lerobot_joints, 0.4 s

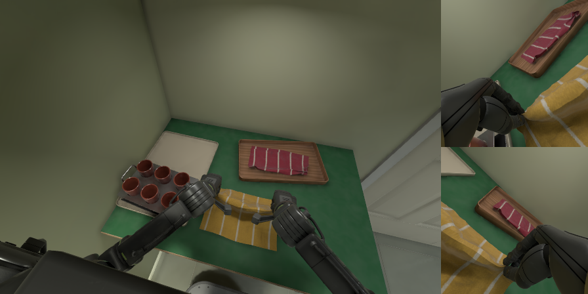R joints 8 27 -47 121 -10 -79 54, 417 -89 79, 9 0 -100, 100 -1 9, 0, tips 12 26 103, 20 36 103, 5 35 104, -9 36 47, -18 35 43. L joints -1 22 -34 121 -9 -74 40, 425 112 75, 9 0 -100, -100 2 -9, 0, tips 13 -32 104, 19 -43 106, 7 -41 105, -8 -36 47, -18 -35 43. Torso joints 818. Base. Head 14 50. Camera 127 19 684, 62 16 -76, 25 -97 0
{"right_j1.pos": 7.5, "right_j2.pos": 26.7, "right_j3.pos": -46.9, "right_j4.pos": 120.6, "right_j5.pos": -9.7, "right_j6.pos": -79.0, "right_j7.pos": 53.9, "right_grip.pos": 0, "right_thumb_x.pos": 12.0, "right_thumb_y.pos": 26.5, "right_thumb_z.pos": 103.3, "right_index_x.pos": 19.5, "right_index_y.pos": 35.9, "right_index_z.pos": 103.3, "right_middle_x.pos": 4.8, "right_middle_y.pos": 35.0, "right_middle_z.pos": 103.8, "right_ring_x.pos": -8.6, "right_ring_y.pos": 36.3, "right_ring_z.pos": 47.2, "right_little_x.pos": -18.3, "right_little_y.pos": 34.7, "right_little_z.pos": 42.9, "left_j1.pos": -0.8, "left_j2.pos": 22.0, "left_j3.pos": -33.9, "left_j4.pos": 120.6, "left_j5.pos": -8.6, "left_j6.pos": -73.5, "left_j7.pos": 40.3, "left_grip.pos": 0, "left_thumb_x.pos": 13.2, "left_thumb_y.pos": -32.3, "left_thumb_z.pos": 104.4, "left_index_x.pos": 19.0, "left_index_y.pos": -43.0, "left_index_z.pos": 105.8, "left_middle_x.pos": 6.6, "left_middle_y.pos": -41.0, "left_middle_z.pos": 104.8, "left_ring_x.pos": -8.1, "left_ring_y.pos": -35.7, "left_ring_z.pos": 47.2, "left_little_x.pos": -18.3, "left_little_y.pos": -34.8, "left_little_z.pos": 42.7, "t1.pos": 818.2, "forward.pos": 0.0, "left.pos": 0.0, "turn_left.pos": 0.0, "pan.pos": 14.4, "tilt.pos": 49.8}

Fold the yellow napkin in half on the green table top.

{"right_j1.pos": 12.9, "right_j2.pos": 26.7, "right_j3.pos": -45.6, "right_j4.pos": 122.0, "right_j5.pos": -18.3, "right_j6.pos": -72.8, "right_j7.pos": 54.9, "right_grip.pos": 1, "right_thumb_x.pos": 14.5, "right_thumb_y.pos": 40.7, "right_thumb_z.pos": 98.5, "right_index_x.pos": 16.9, "right_index_y.pos": 30.5, "right_index_z.pos": 100.1, "right_middle_x.pos": 3.7, "right_middle_y.pos": 29.2, "right_middle_z.pos": 100.1, "right_ring_x.pos": -9.0, "right_ring_y.pos": 35.8, "right_ring_z.pos": 46.8, "right_little_x.pos": -17.9, "right_little_y.pos": 34.7, "right_little_z.pos": 42.8, "left_j1.pos": 3.7, "left_j2.pos": 21.3, "left_j3.pos": -33.6, "left_j4.pos": 123.7, "left_j5.pos": -18.1, "left_j6.pos": -67.6, "left_j7.pos": 43.0, "left_grip.pos": 0, "left_thumb_x.pos": 14.3, "left_thumb_y.pos": -50.7, "left_thumb_z.pos": 97.1, "left_index_x.pos": 16.5, "left_index_y.pos": -30.9, "left_index_z.pos": 100.5, "left_middle_x.pos": 4.6, "left_middle_y.pos": -33.0, "left_middle_z.pos": 100.9, "left_ring_x.pos": -8.2, "left_ring_y.pos": -35.1, "left_ring_z.pos": 47.7, "left_little_x.pos": -17.9, "left_little_y.pos": -34.6, "left_little_z.pos": 42.6, "t1.pos": 818.4, "forward.pos": 0.0, "left.pos": -0.1, "turn_left.pos": 0.0, "pan.pos": 14.4, "tilt.pos": 49.8}
